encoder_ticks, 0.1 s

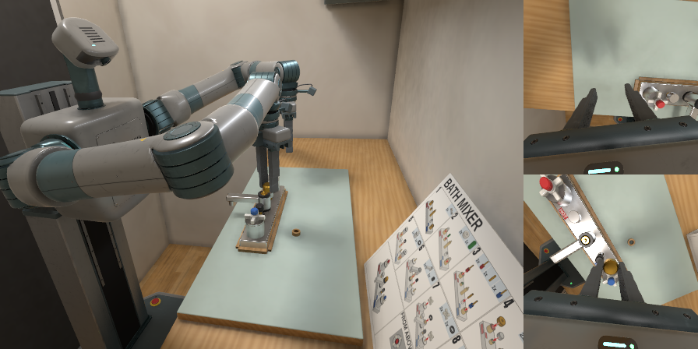R joints 101 11 -82 100 -78 98 -144, 523 41 171, 0 -1 -100, 81 -59 1, 31. L joints 116 63 -103 114 105 -95 65, 518 374 164, 0 0 -100, 26 -97 0, 60. Torso joints 600. Base. Camera 713 -698 556, -25 87 -42, 97 25 -5
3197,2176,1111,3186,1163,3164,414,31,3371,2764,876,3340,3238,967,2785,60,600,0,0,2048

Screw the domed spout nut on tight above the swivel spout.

3194,2091,1125,3159,1159,3163,304,21,3371,2764,877,3340,3239,967,2785,60,600,0,0,2048
